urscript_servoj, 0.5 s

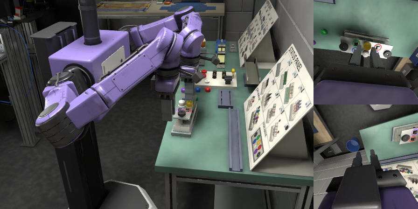R joints 105 63 104 113 -14 -146 -71, 422 -260 182, 0 0 -100, -6 100 0, 28. L joints 110 19 88 98 -34 -112 -60, 427 -12 119, 0 0 -100, 7 -100 0, 28. Torso joints 655. Camera 662 -1039 672, -29 82 -49, 95 31 -4
servoj([1.8358, 1.1046, 1.8073, 1.9744, -0.2360, -2.5453, -1.2384]) # right
rq_move(179) # right
servoj([1.9252, 0.3295, 1.5328, 1.7129, -0.5929, -1.9511, -1.0502]) # left
rq_move(179) # left
set_torso([0.655])

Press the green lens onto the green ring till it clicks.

servoj([1.8348, 1.1060, 1.8080, 1.9752, -0.2366, -2.5449, -1.2393]) # right
servoj([1.9570, 0.6828, 1.5270, 1.9466, -0.5435, -2.0268, -1.0851]) # left
rq_move(163) # left
